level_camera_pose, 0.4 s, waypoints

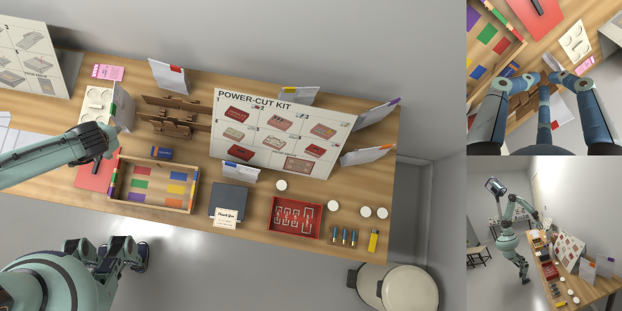R -364 993 266, -16 95 28, -17 -30 94, 15, tips 0 -16 146, 13 8 146, -13 8 146. Base. Camera 1222, 0 98 21, 100 0 0
R409748317484595528483470594015t500500500i500500500m500500500 B500500500

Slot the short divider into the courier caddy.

R409749318484593532499467594015t500499500
